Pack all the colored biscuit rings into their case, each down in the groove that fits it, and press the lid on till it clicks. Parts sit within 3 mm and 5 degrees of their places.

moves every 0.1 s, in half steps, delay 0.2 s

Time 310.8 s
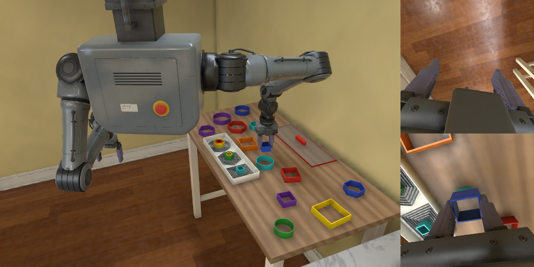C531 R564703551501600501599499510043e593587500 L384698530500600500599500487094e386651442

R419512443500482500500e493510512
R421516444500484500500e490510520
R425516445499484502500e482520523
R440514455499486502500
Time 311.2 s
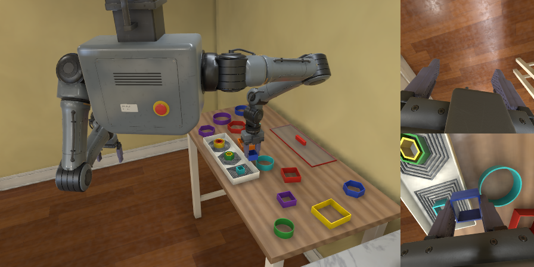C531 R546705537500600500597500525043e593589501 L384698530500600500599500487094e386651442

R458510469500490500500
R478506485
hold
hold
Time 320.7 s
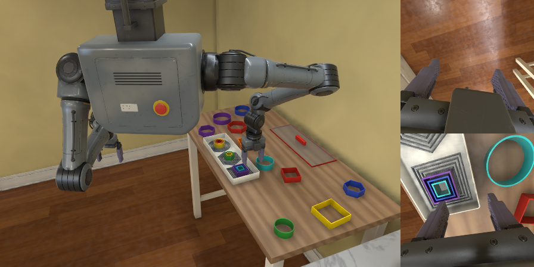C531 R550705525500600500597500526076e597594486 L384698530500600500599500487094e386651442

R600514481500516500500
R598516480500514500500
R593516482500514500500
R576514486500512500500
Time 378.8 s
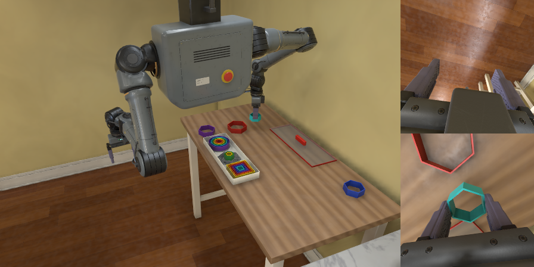C531 R568703635500600500516500599058e613588599 L399698533500600500591500541094e448651459

B495513490
R497502497 B490526481
B486538472
B483547465
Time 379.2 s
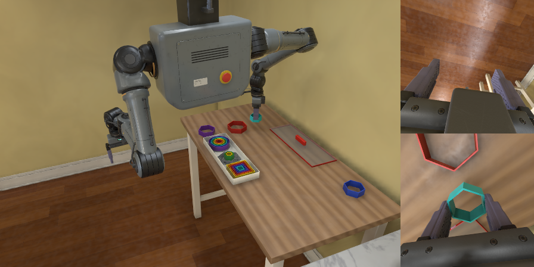C531 R568703629500600500519500598057e611588591 L396698532500600500593500538094e442651456

B481553461
B481555460
B482552461
B484545466
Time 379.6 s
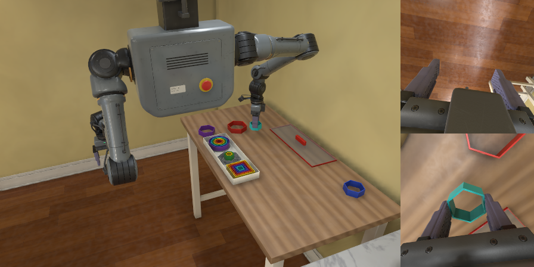C531 R563703607500600500529500596057e605588569 L383698527500600500596500528094e424651449

B487536473
B491524482
B496511491
hold
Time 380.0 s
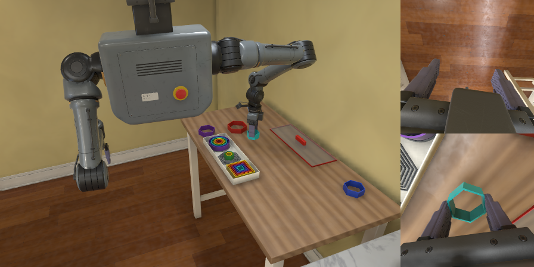C531 R557704585500600500538500592057e594588542 L369698524500600500598500519094e402651442

hold
hold
hold
hold
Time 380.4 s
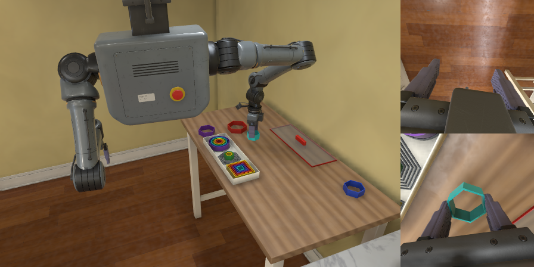C531 R557703585500600500539500592057e592588538 L369698525500600500598500518094e399651441

hold
R482500486500496500500
R462500470500492500500
R444502455500490500500
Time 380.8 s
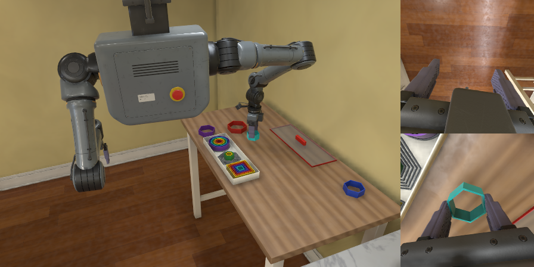C531 R557703584500600500539500592057e592588539 L369698525500600500598500518094e399651441

R431502445500488500500
R422506442500486500500
R422510440500484500500
R424514443499484502500
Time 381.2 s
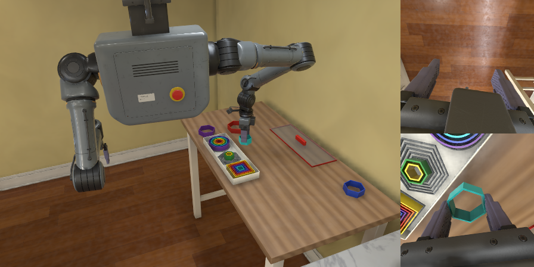C531 R543704574500600500530500595057e592589539 L369698525500600500598500518094e399651441

R430516447499488502500
R444516457500490500500
R463512468500492500500
R482506485
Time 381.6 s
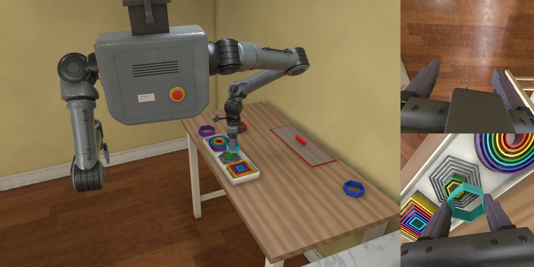C531 R527707561500600500520500598057e588595544 L369698525500600500598500518094e399651441

hold
hold
hold
hold
R499500502
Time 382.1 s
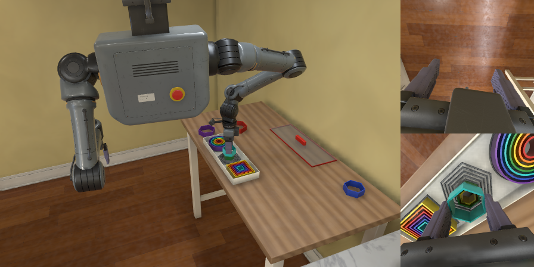C531 R524708558500600500518500598057e586598546 L369698525500600500598500518094e399651441

R500500504
hold
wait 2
R500514500
R500528500499500497500e488510515
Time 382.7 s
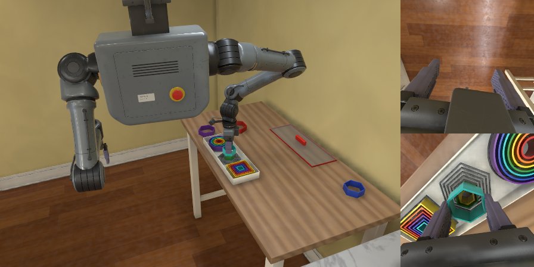C531 R524708559500600500518500598057e586598546 L369698525500600500598500518094e399651441

R498532499
R499528502
R501522498
R501516498500500500510
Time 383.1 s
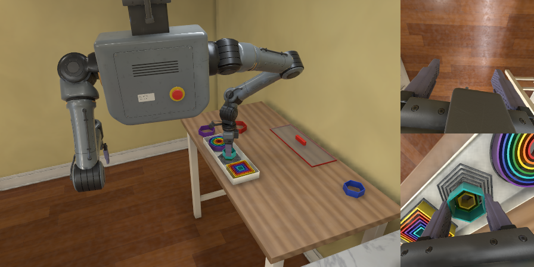C531 R523713559501600500518500598057e584600548 L369698525500600500598500518094e399650441

R499510502500500500509
hold
hold
R500500500
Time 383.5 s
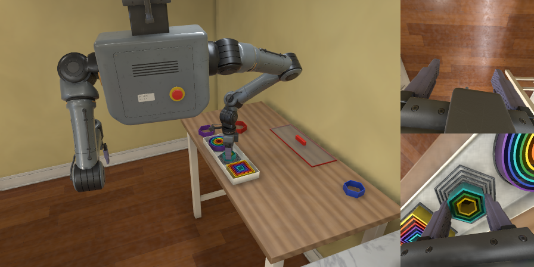C531 R523717558501600499518501598057e583602548 L369698525500600500598500518094e399650441

hold
hold
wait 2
R500472500
R505446498
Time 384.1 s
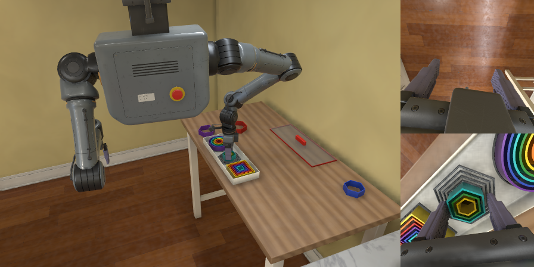C531 R524717559501600499518500598066e583602549 L369698525500600500598500518094e399650441

R526442489500506500500
R546454475500514500519
R568474462500524500500
R587492452500530500500
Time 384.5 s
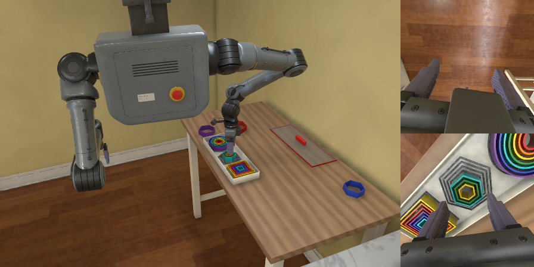C531 R527707557501600500521500598066e587597545 L369698525500600500598500518094e399650441

R596502447500532500500
R596502447500530500500
R596502447500530500500
R597502448502532501500
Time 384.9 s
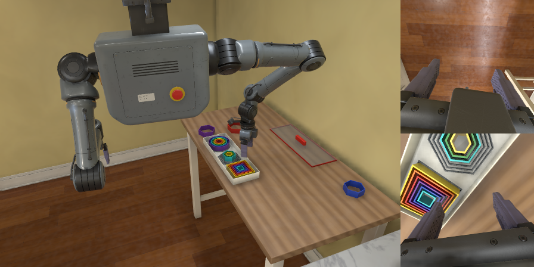C531 R547705546501600499542500591085e597585528 L369698525500600500598500518094e399650441

R597502448502532501500e510448435
R597502448500530500500e505452438
R594502451500530500500
R595502449500530500500
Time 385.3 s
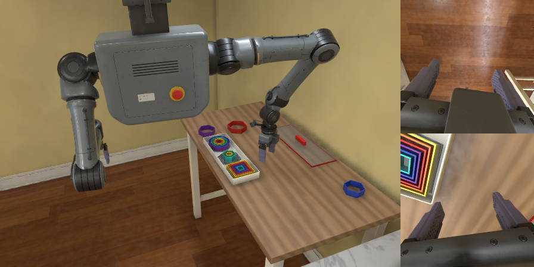C531 R568705535501600500563500578085e601573512 L369698525500600500598500518094e399650441

R596500447500532500500
R596500447500532500500
R596502447500530500500
R595502449500530500500e498492478
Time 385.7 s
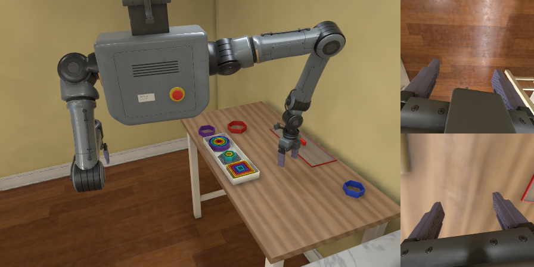C531 R590706523500600499580500560085e600565503 L369698525500600500598500518094e399651441

R597502448501532498500
R595502449501532498500
R585502453500532500500
R576504459500534500500
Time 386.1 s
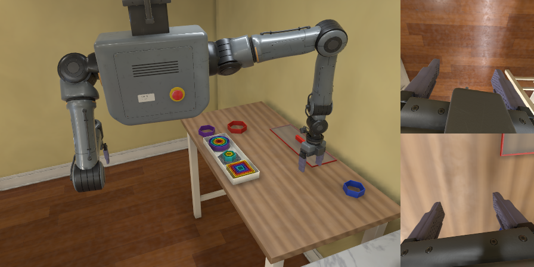C531 R612706512501600500592500539085e600562499 L369698525500600500598500518094e399651441

R581506456500530500500e503522499
R585508453500522500500e504534500
R568508462501516498500e505532510
R550508476501512498500e505530538
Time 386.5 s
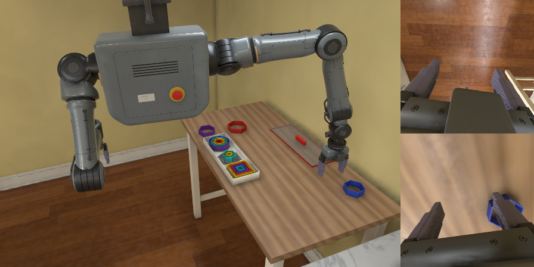C531 R630707502500600499599500517085e600566499 L369698525500600500598500518094e399651441

R541506482501510498500e501534569
R540506481501510498500e499546575
R537510478500512500500
R539512477500514500500
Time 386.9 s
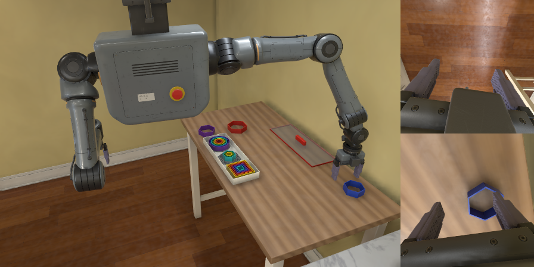C531 R642708496501600500600499507085e601573507 L369698525500600500598500518094e399650441

R538510480500512500500
R518506486502508501500
R504502495
hold
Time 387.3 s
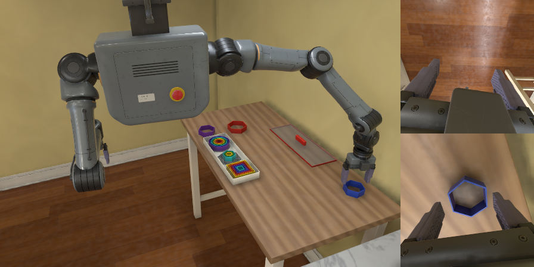C531 R650711491500600499600500499085e599589516 L369698525500600500598500518094e399651441

hold
R502510501
R502522501
R499526502
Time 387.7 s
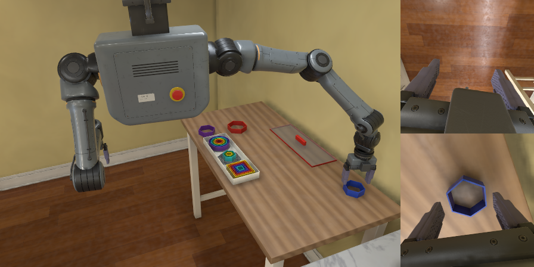C531 R650711491500600500600500497085e599591516 L369698525500600500598500518094e399651441

R500526500e495524490
R502524501
R501522498500500500483
R500516500
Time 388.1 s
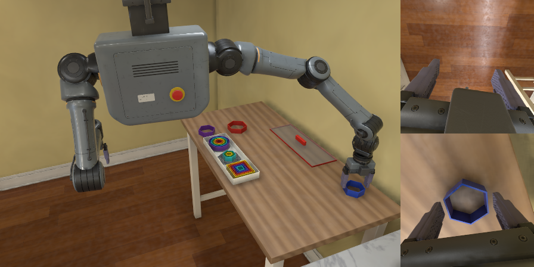C531 R650717491500600500600500497085e597597515 L369698525500600500598500518094e399651441

R500508500
hold
hold
hold
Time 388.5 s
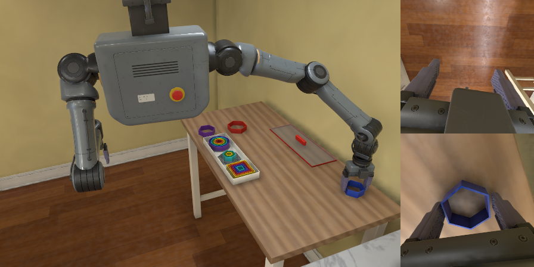C531 R650720491500600500600500497074e596602513 L369698525500600500598500518094e399651441

hold
R500500500500500500497
R500500500500500500497
R500500500500500500497
hold
R500496500
R500472500e511454504
R500444500e519416507
R492420505498500499500
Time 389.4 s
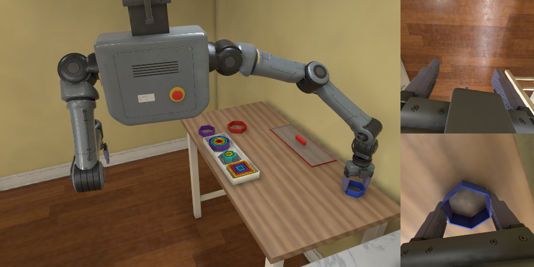C531 R650719491500600500600500498071e597601513 L369698525500600500598500518094e399651441

R473416515
R440444533499496502500e501384503 Le499500502
R414478546499492502500
R400498554499490502500
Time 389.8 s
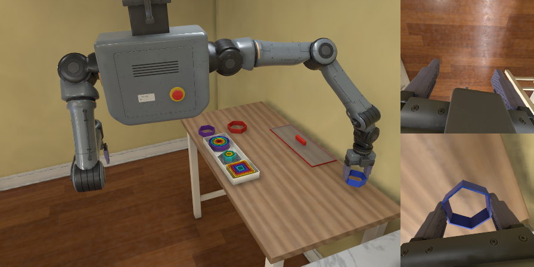C531 R648704493501600500600499497071e600576514 L369698525500600500598500518094e399651441

R402502554501492503500
R403502551500492500500
R403502552500492500500
R403504552499492502500
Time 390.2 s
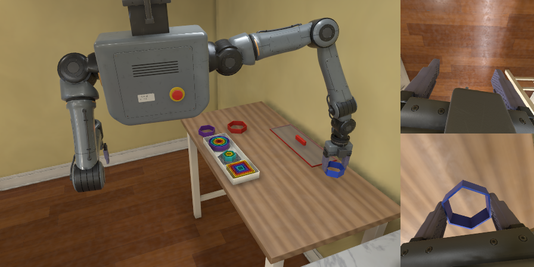C531 R627701504500600500600500504071e599561516 L369698525500600500598500518094e399651441

R405504551499492502500
R404502553500492500500
R404502553500492500500
R405502551499492502500
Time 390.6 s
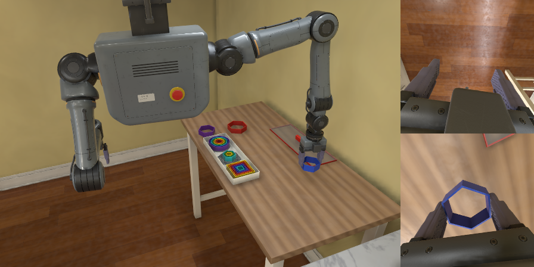C531 R605702515500600500599500511071e598556517 L369698525500600500598500518094e399651441

R403504552499492502500
R403504552500492500500
R403502552500492500500
R403502552500492500500
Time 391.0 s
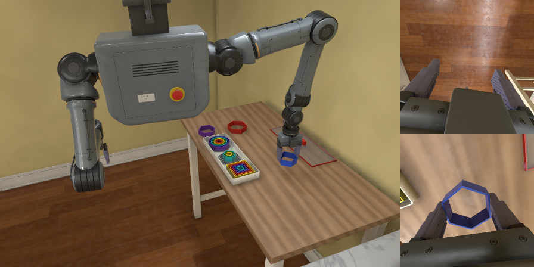C531 R584702527500600499599500517071e598558518 L369698525500600500598500518094e399651441

R405504551500492500500
R405504551500490500500
R403504552500490500500
R403508552500492500500
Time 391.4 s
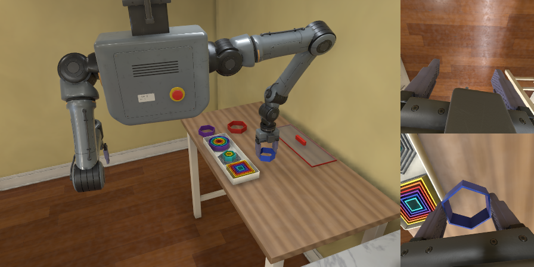C531 R562703538500600500597500523071e599569520 L369698525500600500598500518094e399651441

R404512553500494500500
R407514552500494500500e467604545
R410516549500492500500e456596552
R427514540500494500500
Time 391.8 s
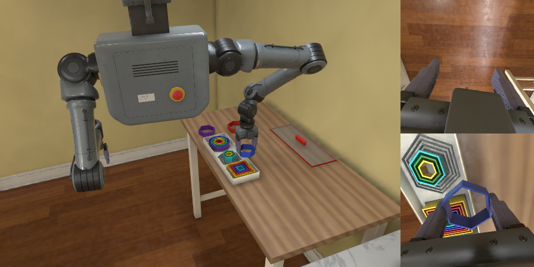C531 R540704550500600500596500529071e597590526 L369698525500600500598500518094e399651441

R449512525500496500500
R476508512
hold
R500500500
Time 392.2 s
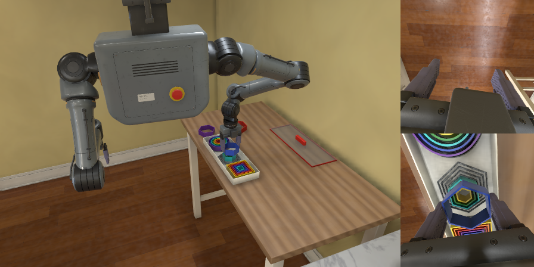C531 R524707559500600500594500534071e588607535 L369698525500600500598500518094e399650441

hold
hold
hold
R501500498
hold
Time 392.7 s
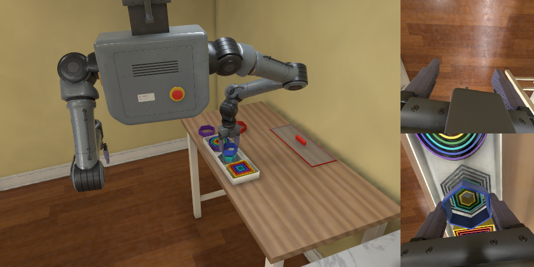C531 R523708559500600500594500534071e587608536 L369698525500600500598500518094e399650441

hold
hold
R500518500
R500536500
R498540499
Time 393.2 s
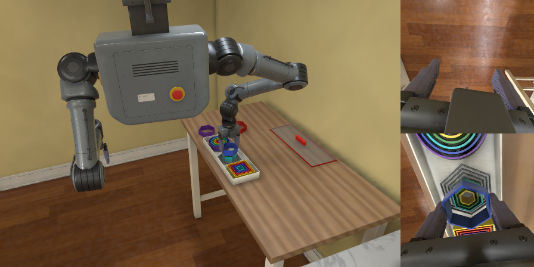C531 R523708559500600500594500534071e587608536 L369698525500600500598500518094e399650441

R500534500
R500528500
R502520501500502500510
R500510500500500500509
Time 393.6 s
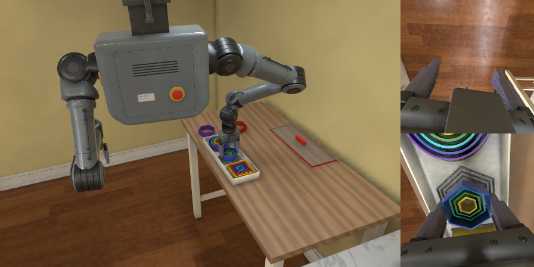C531 R523716559500600500594500534071e586612535 L369698525500600500598500518094e399650441

hold
hold
hold
hold
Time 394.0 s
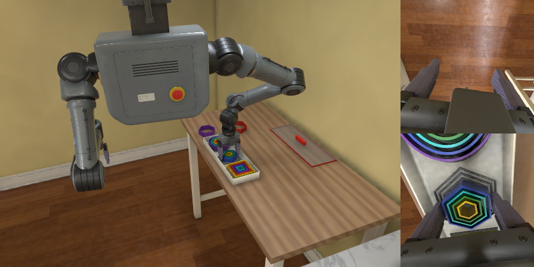C531 R523719559500600500594500534081e585613535 L369698525500600500598500518094e399650441

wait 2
R500474500
R499448504
R491438529500496500500
R479442554500492500514
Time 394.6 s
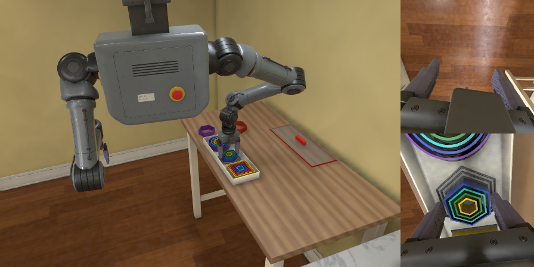C531 R523715559500600500594500534080e586612535 L369698525500600500598500518094e399650441

R467466579500488500500
R464494593498484499500e450526562
R460504598498482499500e444516573
R461504601500482500500e441502574
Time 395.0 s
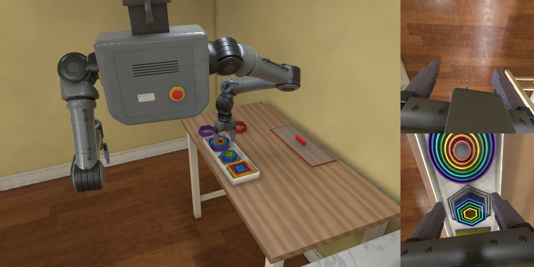C531 R518705572500600500591500541080e583612541 L369698525500600500598500518094e399650441

R461506601500482500500e440494571
R462508599500482500500e437492568
R462510599503484499500
R462512599503484499500
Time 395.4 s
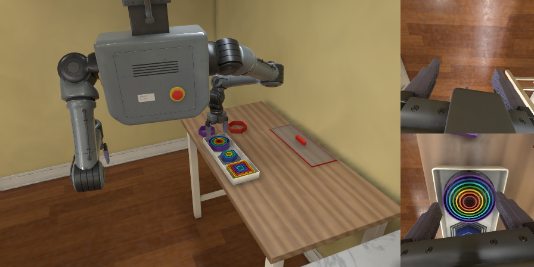C531 R509707595500600499585501553094e569613558 L369698525500600500598500518094e399651441

R461514596500484500500
R464516593500486500500
R471514575502490501500
R481510550502492501500
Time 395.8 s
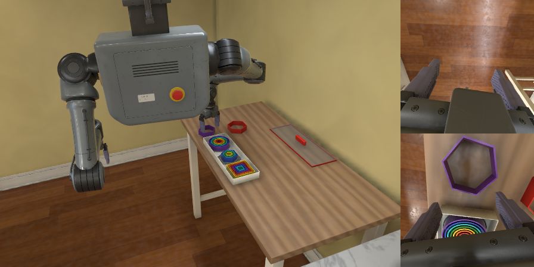C531 R500709616500600499577500563094e553614570 L369698525500600500598500518094e399651441

R492508525
hold
hold
hold
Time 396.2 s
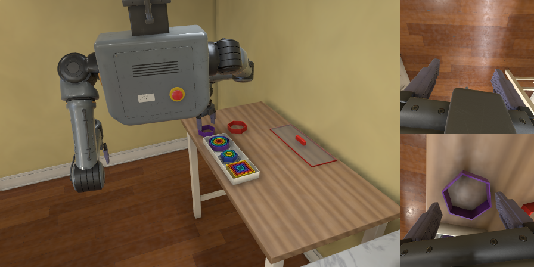C531 R496711626500600500574500567094e540614575 L369698525500600500598500518094e399651441

R500514500
R502530501
R501534498
R500530500
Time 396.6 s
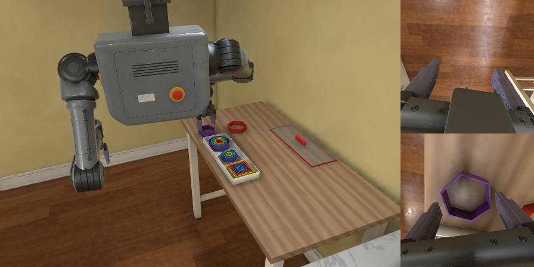C531 R497714626500600500574500567094e540614575 L369698525500600500598500518094e399651441

R500520500
R500512500500500500488
R500506500
R500504500
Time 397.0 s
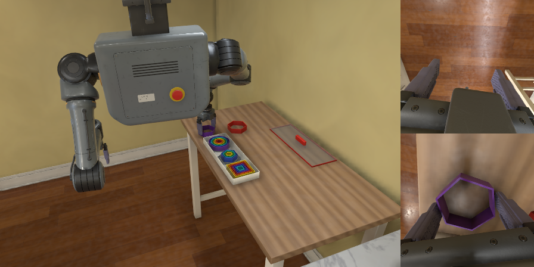C531 R497719626500600500574500567094e537617575 L369698525500600500598500518094e399651441

hold
hold
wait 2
R500478500
R501452498
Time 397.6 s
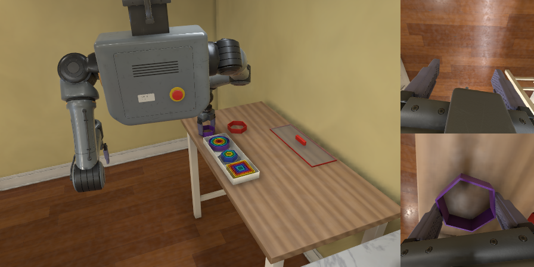C531 R497720626500600500574500567085e537617575 L369698525500600500598500518094e399651441

R504428495
R509420482
R520440454498508499500e562464490
R530474424498514499500e574464481
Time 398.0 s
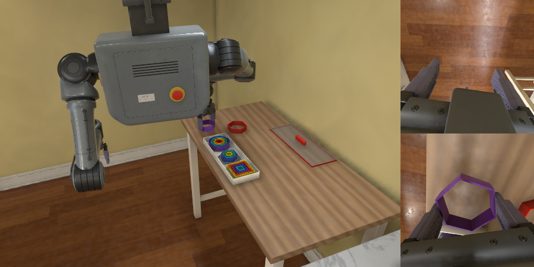C531 R497708625500600500574500567085e542613575 L369698525500600500598500518094e399651441

R536496407498516499500e577478468
R537504403500516500500
R534504406499516502500
R535506409497516501500
